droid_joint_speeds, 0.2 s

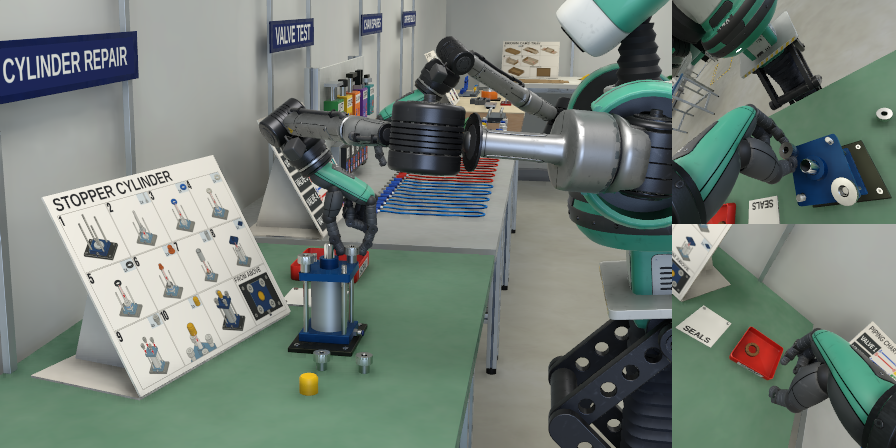R joints 47 74 -18 128 69 -89 42, 444 -291 231, 0 0 -100, 100 -1 0, 22, tips 15 22 124, 15 73 126, 7 44 74, -10 40 66, -21 39 59. L joints 102 20 -97 68 130 -106 -117, 462 68 146, 0 0 -100, 98 20 0, 10, tips 16 -30 124, 15 -63 125, 7 -45 62, -10 -43 56, -22 -41 51. Torso joints 267. Base. Camera 178 1563 525, 20 -96 -22, -98 -20 0

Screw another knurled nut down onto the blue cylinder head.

[0.01, -0.01, -0.01, 0.00, -0.01, -0.01, 0.00, 0.77, 0.000, 0.000, 0.000, 0.000, 0.000, 0.000, 0.000, 0.000, 0.000, 0.000, 0.000, 0.000, 0.000, 0.000, 0.000, 0.00, 0.03, 0.01, 0.02, 0.01, 0.03, 0.04, 1.00, 0.000, 0.040, 0.013, -0.008, -0.047, 0.016, 0.000, 0.000, 0.000, 0.000, 0.000, 0.000, 0.000, 0.000, 0.000, 0.000, 0.000, 0.000, 0.00]
